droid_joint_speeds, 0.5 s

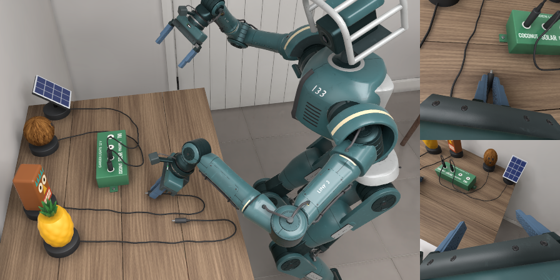R joints 63 53 -23 117 -114 97 0, 508 -275 1047, 71 18 -68, 53 -78 34, 110. L joints 70 37 -66 96 -130 75 42, 606 151 856, 59 -12 -80, -20 -98 -1, 13. Torso joints 266. Base. Camera 573 1009 1847, -11 -72 -68, -99 15 -1

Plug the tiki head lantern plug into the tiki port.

[0.00, 0.00, 0.00, 0.00, 0.00, 0.00, 0.00, 0.00, 0.12, -0.01, -0.03, 0.01, 0.06, 0.04, -0.28, 1.00, 0.000, 0.000, 0.000, 0.000]
